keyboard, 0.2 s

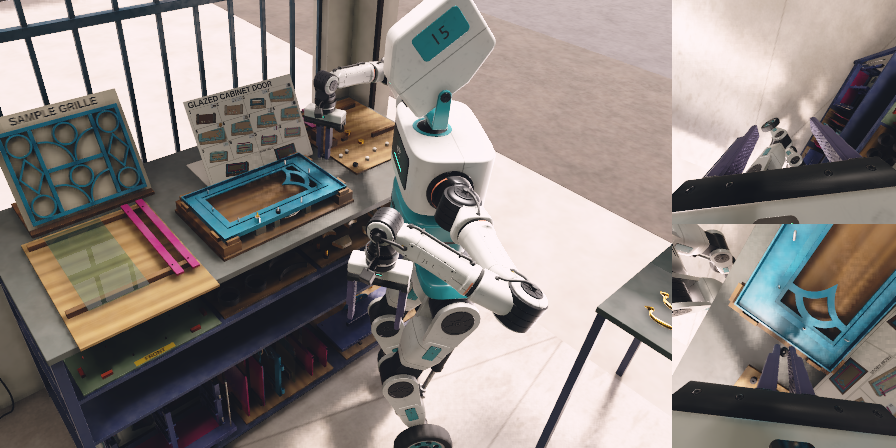R 2 1007 1674, 1 100 1, -93 0 38, 15. L 126 954 890, 0 100 0, -96 0 26, 95. Base. Camera 1123, 3 61 79, 100 -4 0

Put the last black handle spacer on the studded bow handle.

R> a17 s53 q14 x15
